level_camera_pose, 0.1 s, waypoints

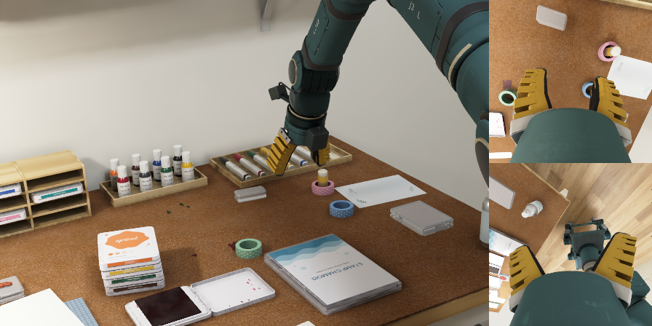R 485 363 1044, 0 100 0, 95 0 -31, 87. L 71 511 1265, -14 94 30, 91 0 43, 62. Camera 613, -2 37 93, 100 5 0
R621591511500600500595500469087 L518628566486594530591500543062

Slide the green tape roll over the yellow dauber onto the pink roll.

L504629545485595528588500548061
